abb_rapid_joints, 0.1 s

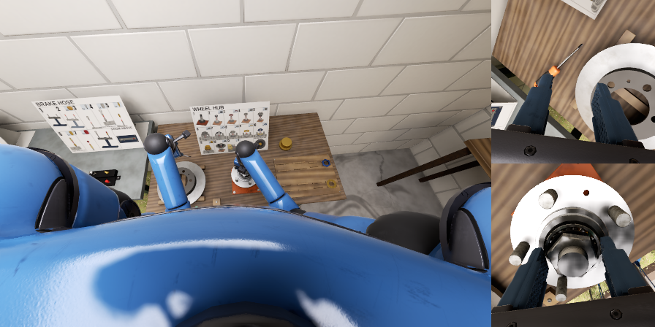R joints -39 6 98 0 -104 -122, 386 29 138, 0 0 -100, -33 -94 1, 58. L joints 21 -8 129 0 -97 100, 425 351 246, 39 16 -91, -77 -48 -41, 44. Torso joints 823. Base. Camera 89 5 917, 40 3 -92, 8 -100 0
T_ROB_R: MoveAbsJ [-38.7,6.2,97.6,-0.1,-104.1,-121.9], vmax, fine, tool0;
T_ROB_R: g_MoveTo 58.3;
T_ROB_L: MoveAbsJ [21.2,-7.9,129.4,-0.2,-96.7,99.9], vmax, fine, tool0;
T_ROB_L: g_MoveTo 44.4;
Set_torso [822.9];
Set_base [0.0,0.0,0.0];

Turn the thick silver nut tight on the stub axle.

T_ROB_R: MoveAbsJ [-38.7,6.2,97.5,-0.1,-104.0,-132.7], vmax, fine, tool0;
T_ROB_R: g_MoveTo 36.3;
Set_base [0.0,0.1,0.0];
